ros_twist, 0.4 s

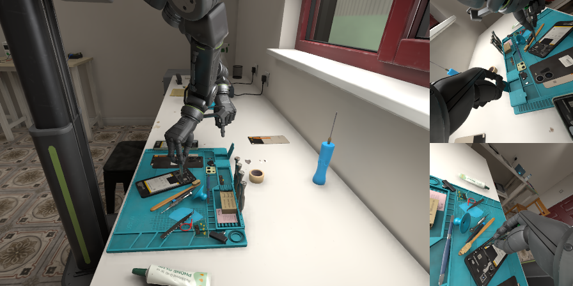R 259 -291 835, -7 -5 -100, -77 -63 9, 0, tips 12 33 104, 20 44 105, 5 47 105, -9 36 47, -18 35 43. L 421 -120 842, -6 0 -100, -13 99 1, 0, tips 28 -65 79, 24 -89 104, 5 -33 54, -8 -32 49, -18 -31 46. Base. Camera 189 -866 1180, 25 86 -45, 96 -26 2

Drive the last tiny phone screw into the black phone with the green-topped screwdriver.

right_twist: {linear: {x: -0.002, y: 0.001, z: 0.002}, angular: {x: 0.00, y: 0.00, z: 0.00}}
right_gripper: {position: 0.000}
right_thumb: {thumb_x: 0.000, thumb_y: 0.000, thumb_z: 0.000}
right_index: {index_x: 0.000, index_y: 0.000, index_z: 0.000}
right_middle: {middle_x: 0.000, middle_y: 0.000, middle_z: 0.000}
right_ring: {ring_x: 0.000, ring_y: 0.000, ring_z: 0.000}
right_little: {little_x: 0.000, little_y: 0.000, little_z: 0.000}
left_twist: {linear: {x: 0.000, y: 0.000, z: 0.000}, angular: {x: 0.00, y: 0.00, z: 0.00}}
left_gripper: {position: 0.000}
left_thumb: {thumb_x: 0.000, thumb_y: 0.000, thumb_z: 0.000}
left_index: {index_x: 0.000, index_y: 0.000, index_z: 0.000}
left_middle: {middle_x: 0.000, middle_y: 0.000, middle_z: 0.000}
left_ring: {ring_x: 0.000, ring_y: 0.000, ring_z: 0.000}
left_little: {little_x: 0.000, little_y: 0.000, little_z: 0.000}
cmd_vel: {linear: {x: 0.000, y: 0.000}, angular: {z: 0.000}}
